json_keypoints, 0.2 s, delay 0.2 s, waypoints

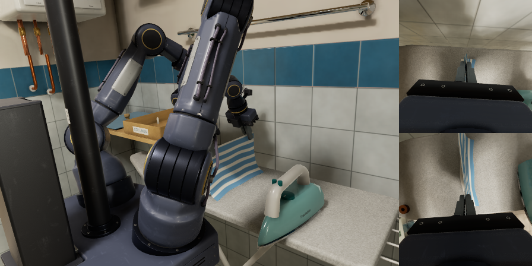R 391 25 1028, 42 0 -91, 0 -100 0, 3. L 605 28 1027, 42 0 -91, 1 -100 1, 3. Base. Camera -267 -612 1354, 67 70 -27, 71 -70 -8
{"right": {"points": [340.4, 25.0, 1136.8, 391.2, 37.0, 1028.2, 391.3, 13.8, 1028.1]}, "left": {"points": [555.3, 27.9, 1136.4, 605.5, 16.1, 1027.4, 605.4, 39.2, 1027.3]}, "base": [0.0, 0.0, 0.000]}

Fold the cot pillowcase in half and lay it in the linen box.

{"right": {"points": [340.4, 95.7, 1067.4, 391.7, 108.7, 958.9, 391.8, 82.8, 958.9]}, "left": {"points": [555.3, 96.1, 1066.6, 606.4, 84.5, 957.9, 605.9, 109.3, 957.9]}, "base": [0.0, 0.0, -0.001]}
